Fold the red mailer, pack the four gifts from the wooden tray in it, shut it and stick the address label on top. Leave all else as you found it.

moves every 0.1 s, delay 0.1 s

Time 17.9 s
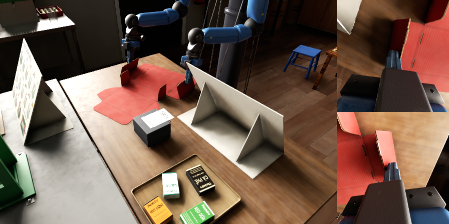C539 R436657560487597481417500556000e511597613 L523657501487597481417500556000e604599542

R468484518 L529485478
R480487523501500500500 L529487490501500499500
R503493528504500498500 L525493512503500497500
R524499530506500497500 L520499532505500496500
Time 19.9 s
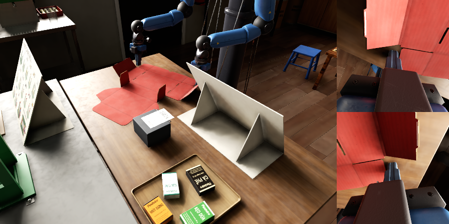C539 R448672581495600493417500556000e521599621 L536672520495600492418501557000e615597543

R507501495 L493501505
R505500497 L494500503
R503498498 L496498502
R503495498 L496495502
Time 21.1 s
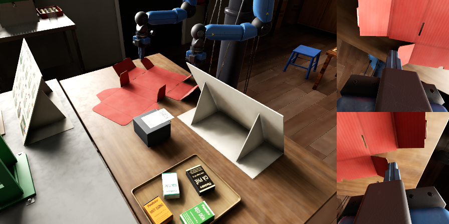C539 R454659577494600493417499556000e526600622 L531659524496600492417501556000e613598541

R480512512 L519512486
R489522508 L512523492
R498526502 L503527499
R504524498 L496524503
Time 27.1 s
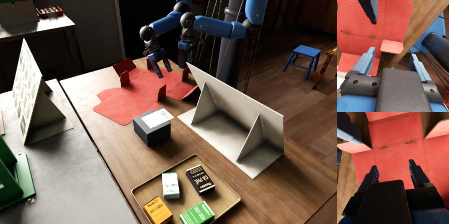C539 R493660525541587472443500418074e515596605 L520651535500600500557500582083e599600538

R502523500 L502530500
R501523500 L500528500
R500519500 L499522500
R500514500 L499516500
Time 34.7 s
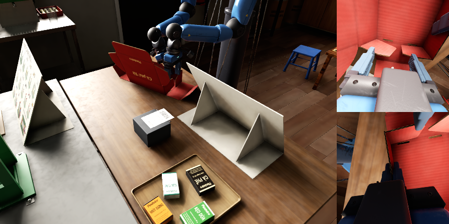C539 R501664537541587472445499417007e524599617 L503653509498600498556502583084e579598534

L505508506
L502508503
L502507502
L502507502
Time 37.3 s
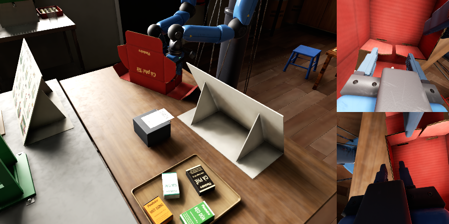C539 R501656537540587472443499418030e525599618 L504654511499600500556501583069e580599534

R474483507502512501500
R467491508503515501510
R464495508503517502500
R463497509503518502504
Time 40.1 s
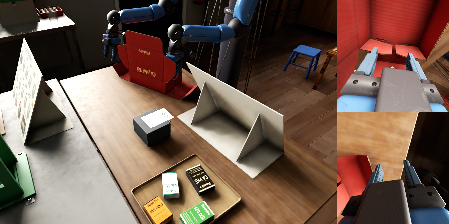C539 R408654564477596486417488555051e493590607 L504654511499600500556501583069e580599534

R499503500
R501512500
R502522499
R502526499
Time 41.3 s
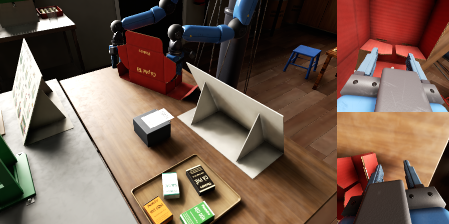C539 R422664555497591459419522554051e495591610 L504654511499600500556501583069e580599534

R520480487486501490500
R521483486486502488500
R523488485486502488500
R525492483486503490500
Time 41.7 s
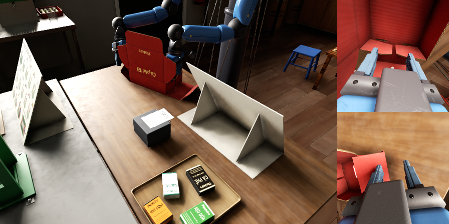C539 R430657551508582444425542550051e498593612 L504654511499600500556501583069e580599534

R525495483488503492500
R524498484493502496500
R524500484497501500500
R523501485500501502500
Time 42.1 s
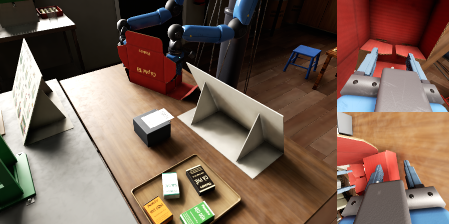C539 R441653543514569429432559545052e506596615 L504654511499600500556501583069e580599534

R521502486502501504500
R516503489505500508500
R511504492507500512500
R506504495509500514500
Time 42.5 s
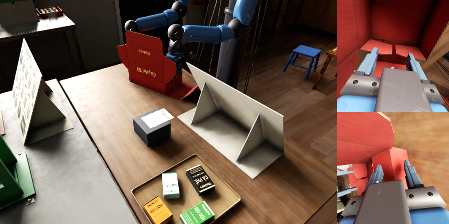C539 R449653538508572431429553547052e513598616 L504654511499600500556501583069e580599534

R502505497511500515500
R500506498511500516500
R500508499510500516500
R500508500510500515500
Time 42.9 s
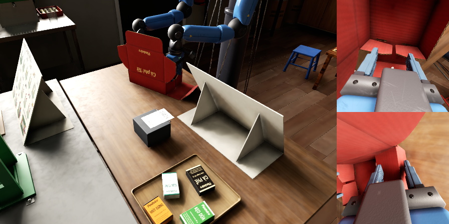C539 R451655536491581443420529553052e520599618 L504654511499600500556501583069e580599534

R498509501510500514500
R493510503508500512500
R491510505506500509460
R492510505504500506460
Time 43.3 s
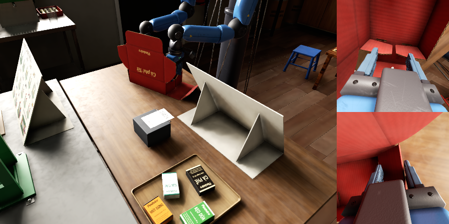C539 R450659537472584454416502555054e523599619 L504654511499600500556501583069e580599534

R492510505503500504460
R494507503502500503460
R495506502502500502460
R495507502502501502500
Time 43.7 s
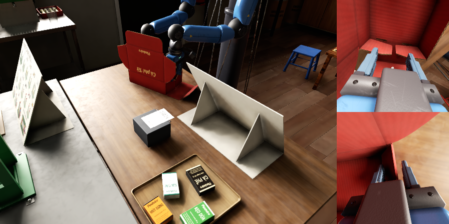C539 R449662538468584457416496555036e524599619 L504654511499600500556501583069e581599534

R496509501502501502500
R498512501502500502500
R499513500502500502500
R500513499
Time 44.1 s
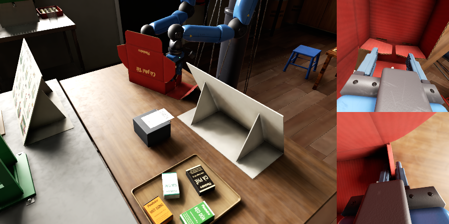C539 R447663539466584458417494555016e523599618 L504654511499600500556501583070e580599534

hold
R501511499502500501493
hold
hold
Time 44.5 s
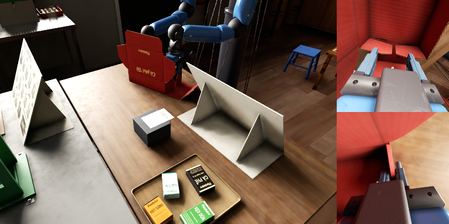C539 R447663539465584458417492555015e523599618 L504654511499600500556501583069e580599534

hold
hold
hold
R501515499
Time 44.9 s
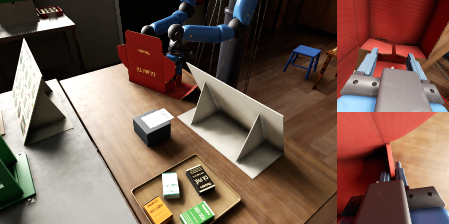C539 R447663539465584458417492554015e523599618 L504654511499600500556501583069e580599534

R500520500
R500523501
R499524501502500499500
R499525502
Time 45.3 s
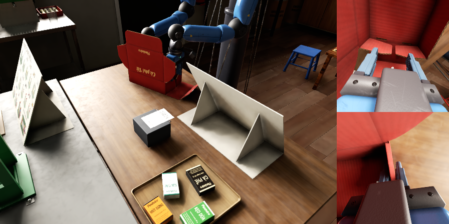C539 R446666539464583458417492555016e523599618 L504654511499600500556501583069e580599534

R499527502
R498526502
hold
hold
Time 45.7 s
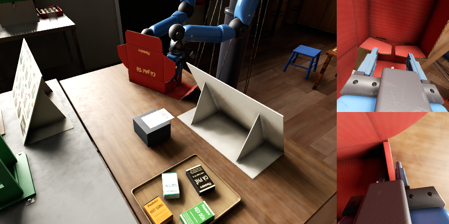C539 R446668539465585459417493556016e521599616 L505654511499600500556501583069e580599534

hold
hold
hold
R498517502 L496508503
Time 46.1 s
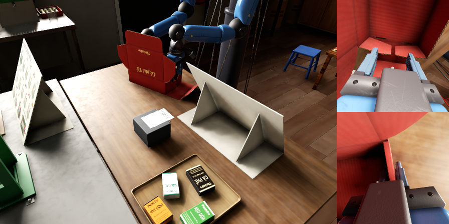C539 R446668539466585459417493555016e521599616 L505654511499600500556501583069e580599534

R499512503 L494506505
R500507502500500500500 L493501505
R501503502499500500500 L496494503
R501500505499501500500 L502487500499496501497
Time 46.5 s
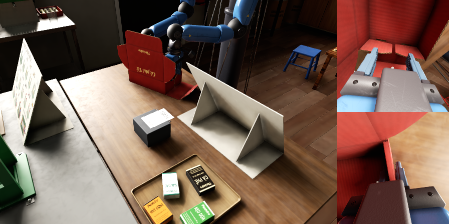C539 R447668539467585459417494556015e522599617 L503654513500600500556500583070e579599534

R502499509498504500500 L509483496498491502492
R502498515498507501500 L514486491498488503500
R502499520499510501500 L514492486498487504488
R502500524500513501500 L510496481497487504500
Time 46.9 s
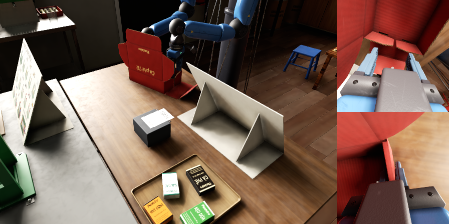C539 R448668545465585460422497562014e526600621 L506648510497600497544504590058e585599535

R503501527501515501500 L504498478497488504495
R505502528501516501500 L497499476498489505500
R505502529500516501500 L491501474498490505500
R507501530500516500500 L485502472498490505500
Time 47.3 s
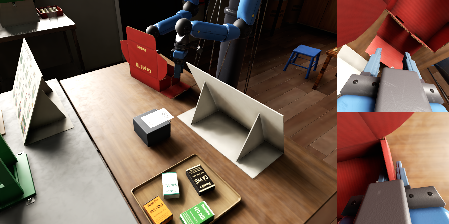C539 R449667555457585469435496576018e531600626 L508647501491599493528509596053e586599535

R507502529500517500500 L480503471499490505500
R507502527501516501500 L475504471499490505500
R508502525501515501500 L471506471499489505500
R507502522501514501500 L469508471499487505500
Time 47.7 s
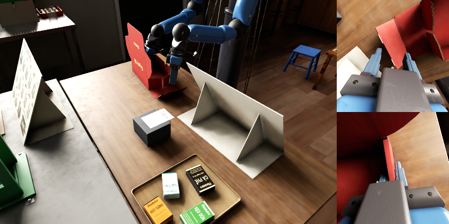C539 R452667567451585479456497590014e538599632 L499648489485598490512512598053e579598531

R507502519502512500504 L468509473500486505500
R505502514502509500500 L472509475500484505500
R503503511502507501500 L478509477500484505500
R501506508504504501500 L487508483500487504500
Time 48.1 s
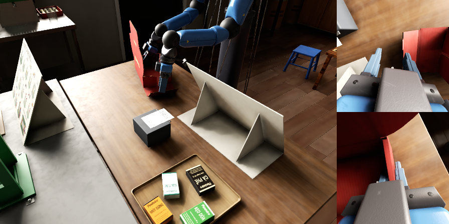C539 R455667575448585487472497596014e542598636 L486652477481597486490513599053e567595524

R500509506506501501500 L494505489499491502500
R500510505 L497502495499495501500
R500510505504501501500 L498501499
hold
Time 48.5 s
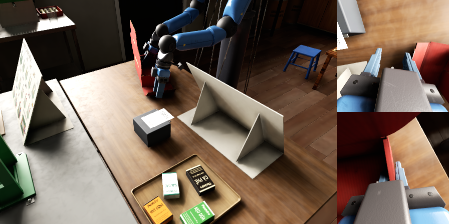C539 R455667576447584491474494596015e541598636 L483654471479596482475512596053e564593521

hold
hold
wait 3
L498501501
hold
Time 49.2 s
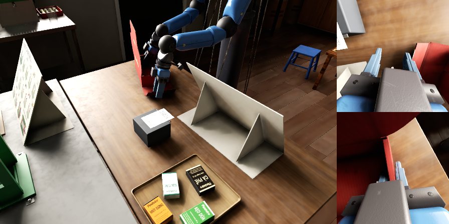C539 R455667576447584492475494597015e541598636 L483654471479596482475512596053e564593521

hold
hold
L499511501
L500522502
L500526503500499500500
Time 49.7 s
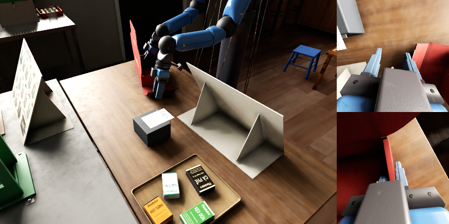C539 R455667576447584492475494597015e541598636 L482656471479596482475512596053e563593521

L499524504501499500500
L496516514507499504500
L493508524513500508500
L493504527516500509500
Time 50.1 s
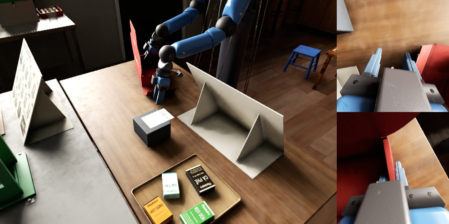C539 R455667576447584492475494597015e541598636 L482666474477596486474507596053e563593521

L493501527516500510500
L493494524514499510500
L493487522512499509500
L493482522513499509500
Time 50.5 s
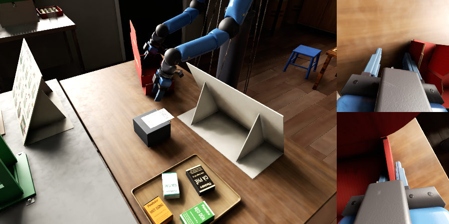C539 R455667576447584492475494597015e541598636 L479666486463593508474481595053e567594522

L493480524514499510500
L493483525515498510500
L492487527516497510500
L492491529515497510500
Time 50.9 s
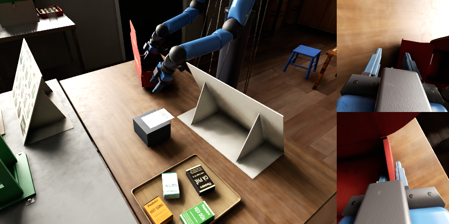C539 R455667576447584492475494597015e541598636 L477657495449583525476459588053e572596524

L492494530512497509500
L492497529506498506500
L492500528501499502500
L492502527498499500500
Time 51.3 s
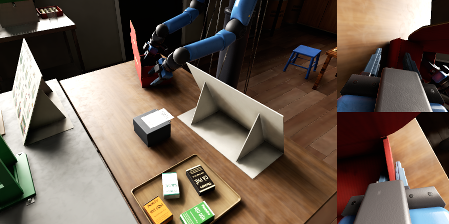C539 R455667576447584492475493597015e541598636 L473653509437569535479441578054e578598529

L493502525495500500500
L494503520491500498500
L495503514487500496500
L497503508484500496500
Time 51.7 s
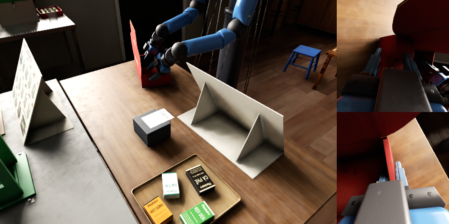C539 R455667577447584492475493597015e541598636 L470654519438573528477449583054e580599533

L498505504482500495500
L498507502481500495500
L498507501481500495500
L499508500482500495500
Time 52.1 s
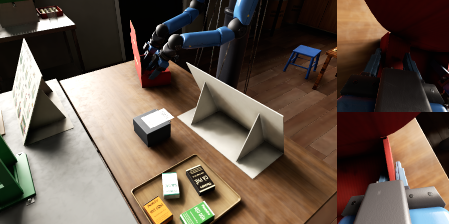C539 R455667577447584492475493597015e541598636 L470655520442581510475471592054e581599535

L499508499483500495500
L500509494486500496500
R500509504502500500525 L501510490489500497460
L503511490493500497460
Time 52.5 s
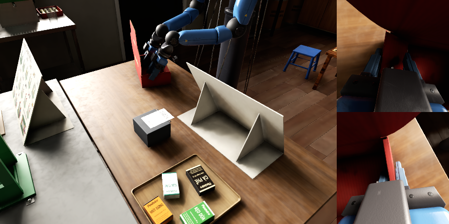C539 R455667577447584492475494597015e541598636 L470658520447584489474496596055e579599536

L503513490495500497460
R500508504 L504516488495499497460
R500506503502500500500 L500511492496500498475
R499501500499499500500 L500509494497500499500
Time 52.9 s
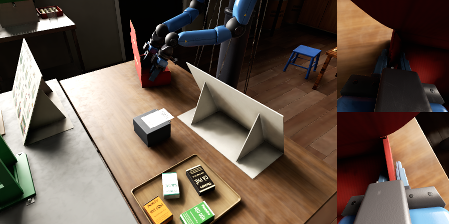C539 R456668577448585493475493597032e541599636 L471661518449585483474504597022e579599536

R499496498496499500500 L499510495497499499500
R498492497495499500500 L500512497497499499500
R498491495496499500500 L500514498496499499500
R498495496498499500500 L500514498
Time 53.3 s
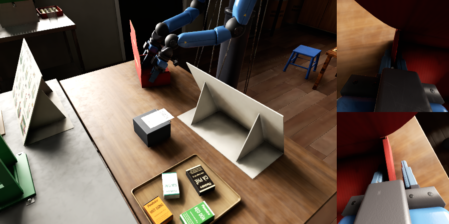C539 R456665576448585487474499597040e543598637 L471663516449584481474507596015e578598536

hold
hold
hold
hold
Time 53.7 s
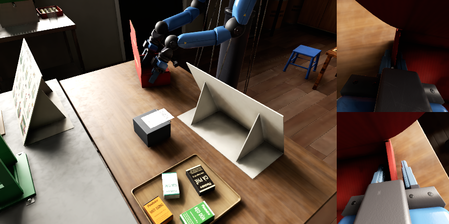C539 R456664576448585486474500596040e543598637 L471664516450584480474507596015e578598536

hold
hold
R497502499
hold
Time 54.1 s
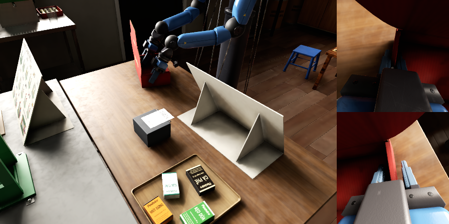C539 R456664576448585486474500596040e543598637 L471664516450584480474508596015e578598536

hold
R499501500
hold
R501495501 L501511499
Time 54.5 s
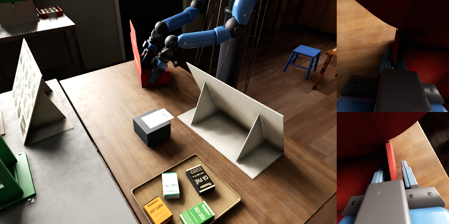C539 R455664576448585486474500596040e543598636 L471664516450584480474508596014e578598536

R505486502 L501516499
R508479502 L501520498
R508477501 L501521497
R507477502 L502521497
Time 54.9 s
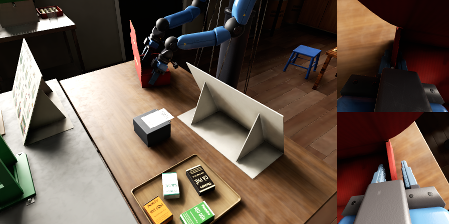C539 R458657577448585486474500596040e545597640 L471667516450584480474507596016e577598536

R506478502 L502524496
R505484501500500499500 L502525496
hold
R497500497
